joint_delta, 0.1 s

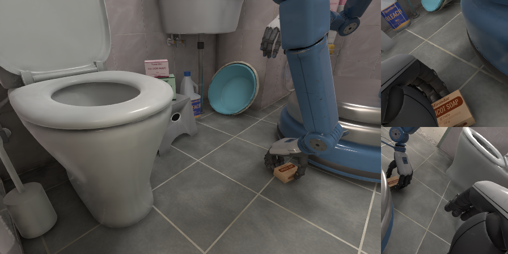R joints 18 30 -56 127 48 -75 -22, 375 40 428, -1 1 -100, 0 100 1, 136, tips 21 -16 175, 30 148 177, 6 149 178, -18 150 173, -40 147 146. L joints 14 56 -119 81 -82 -47 160, 110 408 29, -5 -16 -99, -94 34 -1, 58, tips 22 -25 177, 30 -104 178, 6 -103 179, -18 -105 173, -39 -112 155. Torso joints 50. Camera -80 1160 574, 63 -63 -45, -71 -70 -2

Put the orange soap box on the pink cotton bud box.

Rt500500500i500500500m500500500r500500500 L499500500500500499499486t499500500i500501500m500500500r500506500l500503500
